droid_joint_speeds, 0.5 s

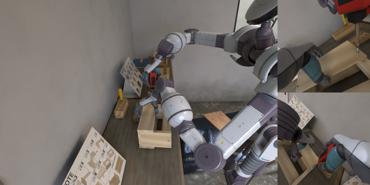R joints 98 58 -82 124 64 -68 47, 619 -144 1150, -1 1 -100, 92 39 -1, 35, tips 23 29 153, 31 84 154, 7 85 154. L joints 56 24 -53 113 21 -96 54, 649 -10 987, -2 1 -100, -100 5 2, 88, tips 22 -5 153, 29 -113 155, 6 -114 154. Torso joints 544. Base. Camera 536 945 1704, 14 -86 -49, -99 -11 -9

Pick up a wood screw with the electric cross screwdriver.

[-0.01, 0.00, 0.00, 0.00, -0.02, 0.01, 0.00, 0.83, 0.000, 0.000, 0.000, 0.000, 0.000, 0.000, 0.000, 0.000, 0.000, 0.00, 0.00, 0.00, 0.00, 0.00, 0.00, 0.00, 0.38, 0.000, 0.000, 0.000, 0.000, 0.000, 0.000, 0.000, 0.000, 0.000, 0.000, 0.000, 0.000, 0.000]
